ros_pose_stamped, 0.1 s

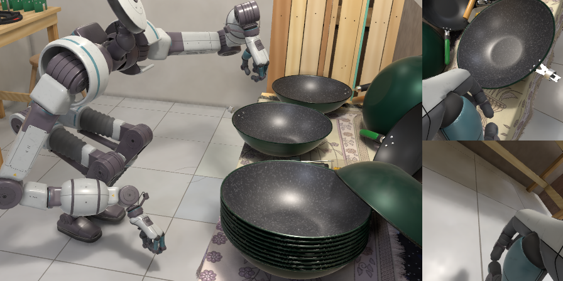R 434 -162 99, 3 -10 -99, 96 -26 5, 0, tips 24 46 133, 28 69 135, 9 55 79. L 653 290 736, -29 26 -92, -88 30 36, 2, tips 24 -42 133, 27 -74 135, 8 -54 93. Base. Camera 1207 -1374 1347, -35 81 -46, 91 41 2
right_pose: {position: {x: 0.4343, y: -0.1620, z: 0.0991}, orientation: {x: 0.793, y: 0.608, z: -0.018, w: 0.049}}
right_gripper: {position: 0.0000}
right_thumb: {thumb_x: 0.0242, thumb_y: 0.0460, thumb_z: 0.1328}
right_index: {index_x: 0.0275, index_y: 0.0691, index_z: 0.1348}
right_middle: {middle_x: 0.0090, middle_y: 0.0550, middle_z: 0.0794}
left_pose: {position: {x: 0.6533, y: 0.2896, z: 0.7365}, orientation: {x: 0.559, y: -0.805, z: -0.193, w: 0.049}}
left_gripper: {position: 0.0020}
left_thumb: {thumb_x: 0.0245, thumb_y: -0.0420, thumb_z: 0.1328}
left_index: {index_x: 0.0269, index_y: -0.0744, index_z: 0.1354}
left_middle: {middle_x: 0.0084, middle_y: -0.0544, middle_z: 0.0927}
base: {forward: 0.0000, left: 0.0000, turn_left: 0.000}

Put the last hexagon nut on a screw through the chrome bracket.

right_pose: {position: {x: 0.4343, y: -0.1621, z: 0.0989}, orientation: {x: 0.792, y: 0.608, z: -0.018, w: 0.048}}
right_thumb: {thumb_x: 0.0248, thumb_y: 0.0503, thumb_z: 0.1306}
right_index: {index_x: 0.0282, index_y: 0.0652, index_z: 0.1328}
right_middle: {middle_x: 0.0090, middle_y: 0.0551, middle_z: 0.0793}
left_pose: {position: {x: 0.6533, y: 0.2894, z: 0.7365}, orientation: {x: 0.559, y: -0.805, z: -0.193, w: 0.049}}
left_gripper: {position: 0.0019}
left_thumb: {thumb_x: 0.0247, thumb_y: -0.0421, thumb_z: 0.1328}
left_index: {index_x: 0.0268, index_y: -0.0745, index_z: 0.1354}
left_middle: {middle_x: 0.0084, middle_y: -0.0544, middle_z: 0.0928}
base: {forward: -0.0112, left: 0.0187, turn_left: -0.004}
